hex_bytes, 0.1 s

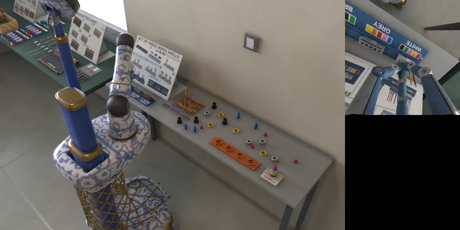R -340 1253 1800, 0 100 0, -71 0 71, 0, tips 0 -8 146, 6 3 146, -7 3 146. Base. Camera 2099, -3 66 75, 100 4 0

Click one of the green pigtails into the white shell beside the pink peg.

8008007FA800800800FFF8007CC80D8358148147CC814814800800800
